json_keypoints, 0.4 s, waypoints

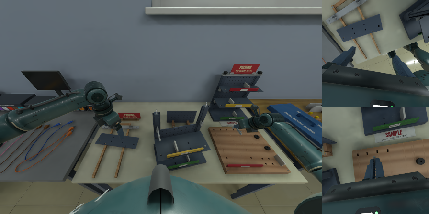R 531 -473 103, 50 5 -86, 8 -100 -2, 4. L 418 219 225, 0 0 -100, -61 -79 0, 110. Base. Head 0 42. Camera 113 0 641, 74 0 -67, 0 -100 0
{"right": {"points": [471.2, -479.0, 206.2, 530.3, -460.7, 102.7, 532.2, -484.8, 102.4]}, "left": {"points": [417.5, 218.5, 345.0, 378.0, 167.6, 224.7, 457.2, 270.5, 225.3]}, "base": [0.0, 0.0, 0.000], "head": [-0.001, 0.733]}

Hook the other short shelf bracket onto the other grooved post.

{"right": {"points": [420.5, -357.6, 297.7, 478.9, -336.4, 194.5, 481.8, -356.2, 194.1]}, "left": {"points": [417.5, 218.5, 345.2, 378.2, 167.6, 224.9, 457.3, 270.4, 225.5]}}
